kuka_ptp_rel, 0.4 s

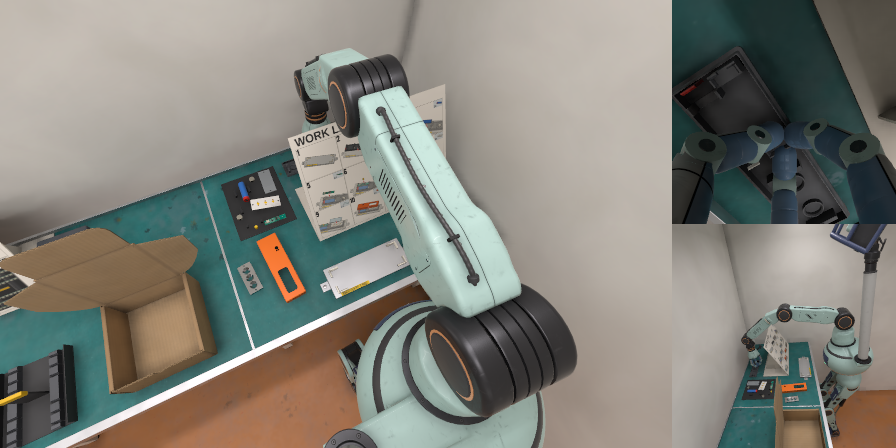R joints 3 70 54 0 59 -123, 613 -37 22, -14 0 -99, -50 87 7, 4, tips 0 -9 146, 7 5 145, -10 6 145. Torso joints 303. Base. Head -25 63. Camera 27 183 785, 41 -19 -89, -42 -91 0

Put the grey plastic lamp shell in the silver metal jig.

PTP_REL {A1 0.02, A2 -1.50, A3 1.07, A4 0.00, A5 0.43, A6 -0.02}
GRIP(8.8)
